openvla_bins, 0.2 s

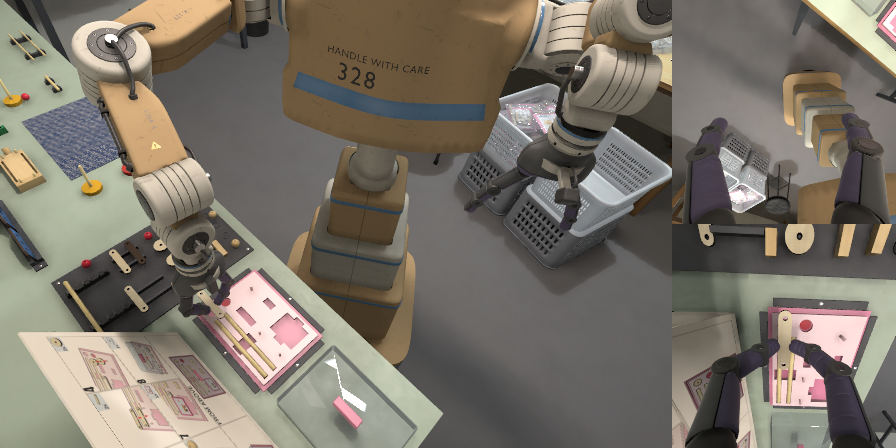R -231 149 751, -8 61 79, 70 -53 48, 9, tips 0 -13 146, 0 13 146. L 286 -15 631, -7 61 79, -98 -19 5, 126, tips 0 75 146, 0 -74 147. Base. Camera 757, 8 -61 -79

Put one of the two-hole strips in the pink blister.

159 142 120 128 128 129 0 128 128 128 128 128 128 128 128 128 128 128 128 255 128 128 128 128 128 128 128 128 128
